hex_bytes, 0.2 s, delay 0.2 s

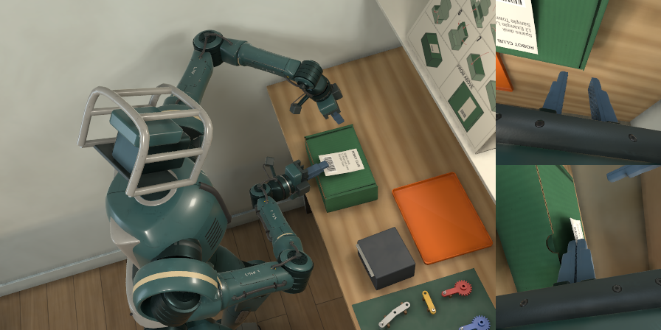R -19 1503 1061, 84 16 52, 16 -99 4, 0. L 35 1437 1192, 33 94 8, -20 -1 98, 30. Base. Camera 1591, -13 80 58, 99 16 0

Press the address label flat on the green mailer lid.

800800800800800800FF5803684868800800800BA4800800800
